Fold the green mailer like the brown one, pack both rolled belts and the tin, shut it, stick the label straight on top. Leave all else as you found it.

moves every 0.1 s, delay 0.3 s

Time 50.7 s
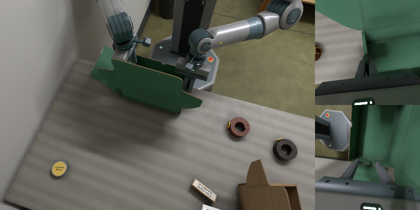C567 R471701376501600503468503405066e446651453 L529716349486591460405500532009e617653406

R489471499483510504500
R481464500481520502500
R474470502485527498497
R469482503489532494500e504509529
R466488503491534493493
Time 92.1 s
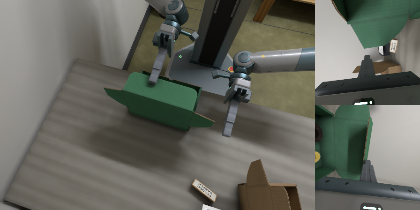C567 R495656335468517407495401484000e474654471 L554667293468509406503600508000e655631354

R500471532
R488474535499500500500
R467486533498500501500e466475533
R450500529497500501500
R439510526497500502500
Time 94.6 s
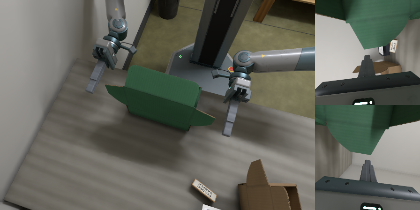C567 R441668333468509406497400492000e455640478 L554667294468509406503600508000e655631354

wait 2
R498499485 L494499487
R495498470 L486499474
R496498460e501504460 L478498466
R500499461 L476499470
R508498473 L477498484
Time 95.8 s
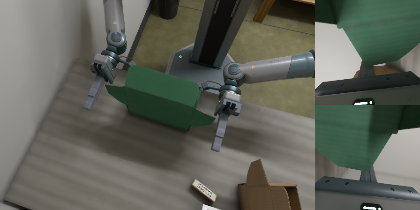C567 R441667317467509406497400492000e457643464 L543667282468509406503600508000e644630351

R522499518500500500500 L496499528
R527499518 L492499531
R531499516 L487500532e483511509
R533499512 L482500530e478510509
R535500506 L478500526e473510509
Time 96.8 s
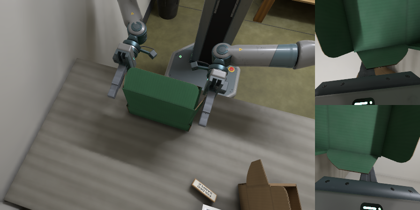C567 R461667328469509406497400491000e462646472 L534667303467509406503600508000e637636357

L496499503
R507499501 L497499505
R510500511e500501507 L501501515
R514503523e502500517 L505503527
R517507532e504500525 L508507536
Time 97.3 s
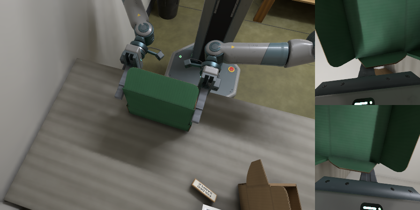C567 R466668327467509406497400491000e465648471 L530667305468509406503600508000e632637359

R518510535e507501528 L509510538
R518514533e510503527 L508514537
R517517531499499500500e512504526 L508517535499501500500
R517520529498499501500e515504524 L507520534498501501500
R516523528497499502500e516505521 L507523532497501501500
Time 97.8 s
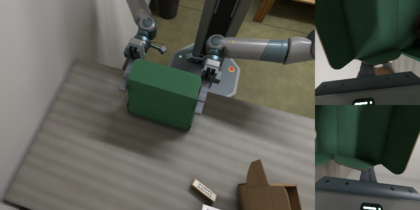C567 R469669336467508406497400492000e466648479 L533669314468508405502600508000e635641362

R515525525496499502500e516505517 L506525530496501501500
R514528523496499502500e514505512 L505528527496501501500
R513530520497499501500 L504530524497501501500
R512531517498499501500 L502530521498501501500
R510522510 L500522514499501500500
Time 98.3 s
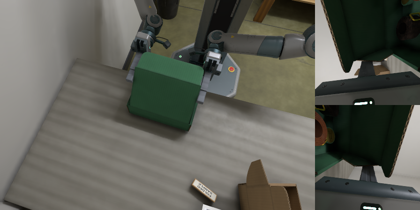C567 R473677349467504406499400496000e472649490 L537678327468504405501600504000e636647370

R507510503 L498510508
R504493495 L495492499501501499500
R502480488503499499500 L493479492502501499500e500491485
R500471482504499499500 L490470485503501499500e500487479
R499470480504499499500 L491470483504501499500e501486478
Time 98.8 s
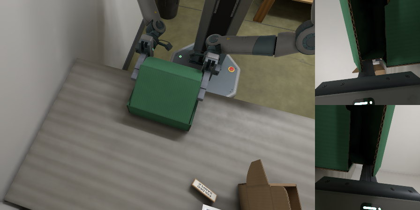C567 R476688356467499406500400501000e475651492 L540688334468499405500600499000e635651377

R496478487 L497478487
R493488496 L505488492
R488495503 L512495495
R486498506 L516498496
R490498504 L513498497
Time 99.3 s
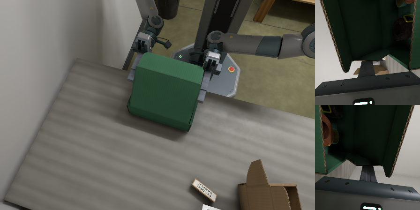C567 R474679349467505406498400496000e473650491 L538679327469505405501600505000e636647370

hold
hold
hold
hold
hold
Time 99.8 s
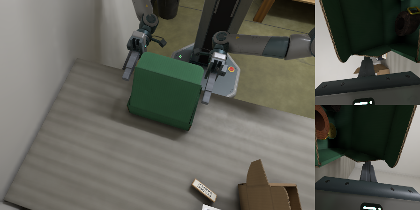C567 R469678351468504405499400496000e470648492 L542677326468505405501600504000e641646369

hold
R501499502 L502500500
hold
hold
R501498501 L502499501
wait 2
R503479507505500498514e487489506 L499507492510504499500
R505460514509500497528e471477510 L496514483519508499500
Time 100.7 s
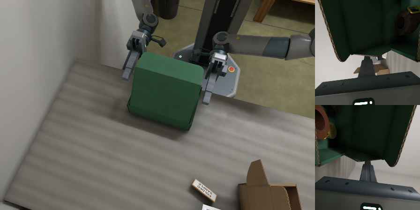C567 R469678351468504405499400496000e470647492 L542678326468504405501600504000e641646369

R508443519513500496500e455464508 L494519475527512499500
R511440522515500495520e449459499 L493522474530514499500
R519442518517500494500 L492523474532515498500
R531448513519500494519 L492523475532515498500e519456459
R547464503519499494500 L493522476533515498500
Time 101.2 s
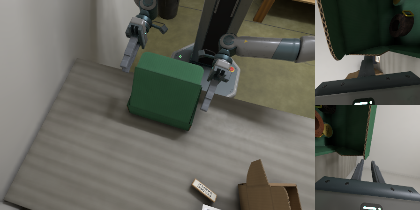C567 R470664355468516407495401485043e461641495 L541683320459526412504596526000e646642363

R560483493518499494517 L494521477533515499500
R564497485515499495500 L495519479531514499500
R562502482513500495500 L495516482529513499500
R559503483512500496518 L493514484525511499500e470438461
R561504482513500495500 L484514491520508499500e457449470
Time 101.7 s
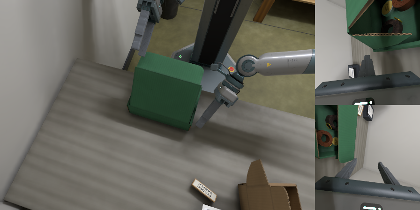C567 R490648357471545416486411457084e456641475 L536695307443565449518570569000e654619344

R565505481513500495518 L478514498513505499500e452466481
R569505480514500495500 L476513507507503499500e461489494
R566508483515500495500 L482510512
R546518491515500495500 L491507515
R524531499515500495497 L498504515
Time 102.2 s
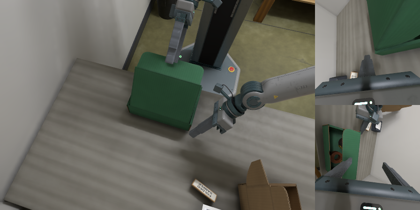C567 R514650349474561425480421442120e476653451 L530701303439575475527550582000e643602333

R507541506517500494500 L501501510
R501544508519500492500
R500544507520500492500
R501543506518500493476
R503541508513500496500
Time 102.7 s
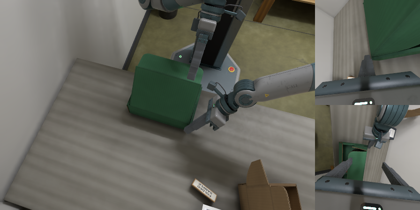C567 R530661347480579442475439425117e495657435 L527703308439576476528549583000e638605334

R503539511508500497484
R503536510506500498500 L500499502
R501532507505500498494
R500523501499500501500
R499514498492500503493
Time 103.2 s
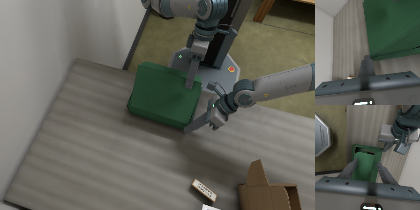C567 R530680350487591462471459414077e497658437 L527704308439576476528548583000e638605334

R498508495485500505500
R498505495482499506493
R497502494480500507500
R498502495481500507496
R499504498488500504500
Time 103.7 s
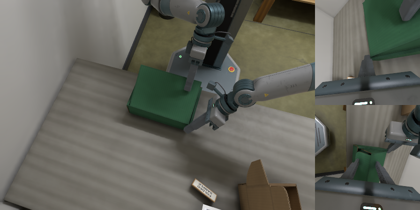C567 R530688350484588455472452417057e496660444 L527704308439576476528549583000e638605334

R500506501497499501495
R500506502505500498500
R501506503511500496496
R500505502514500495500
R501504503515500495516
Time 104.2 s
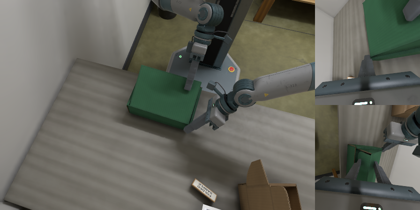C567 R530690349480578440475437426050e494661455 L527704308439576476528549583000e638605334

R502504505512500496500
R503504508509500497522
R504504512507500498500
R504505513505500498500
R504511511503500499500
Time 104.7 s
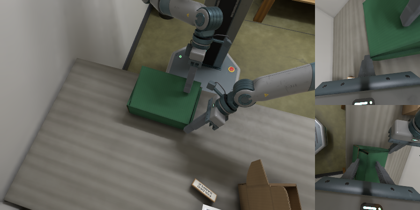C567 R531693350485589456471453416077e496660448 L527704308439576476528548583000e638605334

R503519509
R502523507
R502523505
R501520504
R501515502
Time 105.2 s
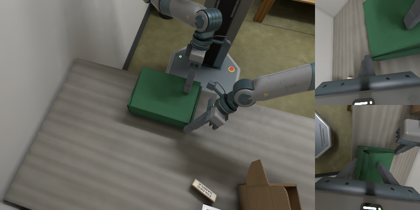C567 R532698354487591461471459414081e496661449 L527704308439576476528548583000e638605334

R501509502
hold
hold
hold
hold
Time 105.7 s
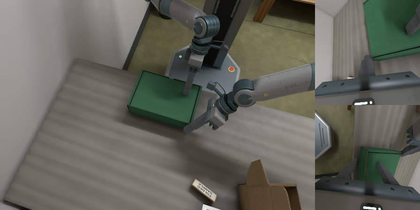C567 R532704355486591461471458414081e497661452 L527704308439576476528548583000e638605334

hold
hold
L500499502
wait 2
L500499501
hold
R501497502 L503494500
R501483502 L513475496500499500500
R500467500501500500489 L525457492
R500456493498500501500 L540453491500498499500
R500455483494499502468 L551463493500498497500
R500457468488499504500 L562479493500498496500e546467495
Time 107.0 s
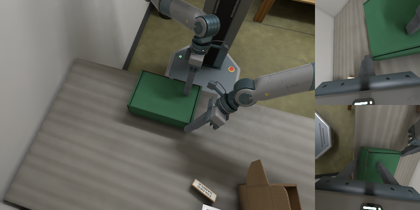C567 R532703356487591461471459414080e497661452 L528701308439576476528548583000e640604334

R499459455483499506490 L569490492500498495500e547470499
R498460447479500507500 L573498491500498494500e548473503
R498462449480500507500 L574500491501498493500e546477506
R498473466486500504500 L574500491501498493500e543475507
R499486485493499502500 L574499491500497493500e540474508
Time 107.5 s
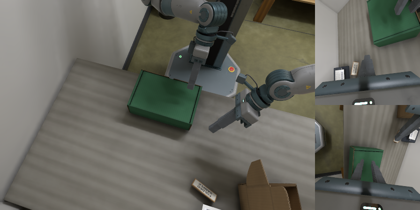C567 R532685346484585451473448419030e496659443 L551687304443578474527548583000e660589330

L574499491500497494500e539474510
L567499492500497494500
L545499495
L521499499
hold
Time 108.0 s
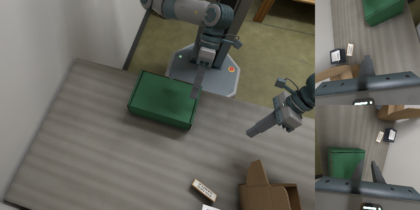C567 R532675332479574436477432430030e496658436 L584687299452583472528545585000e681578334

hold
hold
R500499501
hold
hold
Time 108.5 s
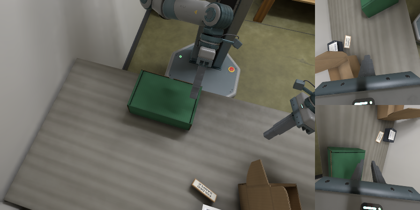C567 R531675332479574436477432430030e496658437 L595687298455585472528544585000e687574337

hold
hold
B501501500
L499499502 B507506500
B517516500
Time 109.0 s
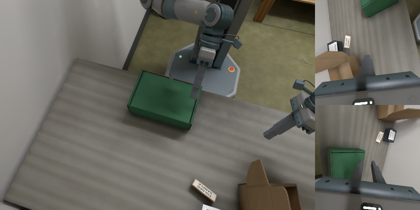C567 R532675332479573435478432430030e496658437 L596687298455585472528543585000e687574337

B527527500
B536535500
B541540500
B543542500
B541539500
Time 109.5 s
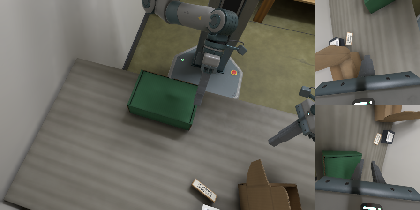C567 R536675323479573435477432430030e500658429 L600687289456585471529544585000e690575329

B535533500
B526525500
B515515500
hold
hold
